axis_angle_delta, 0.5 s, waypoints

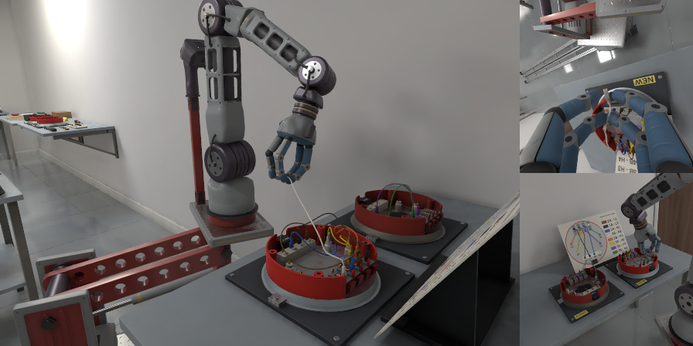R 356 -318 181, -39 -8 -92, 91 7 -40, 16, tips 18 -16 147, 18 16 146, -18 6 145, -18 -6 144. Base. Camera 23 -1037 414, 34 90 -27, 93 -36 -2

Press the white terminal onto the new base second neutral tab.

position: 0.0 0.0 0.1; rotation: -0.22 -0.25 0.94 0.2; gripper: 0.0; thumb: 0.0 1.0 -0.1; index: 0.0 -1.0 -0.1; middle: 0.0 -0.4 -0.2; ring: 0.0 0.3 -0.1
base: 0.0 0.0 0.0
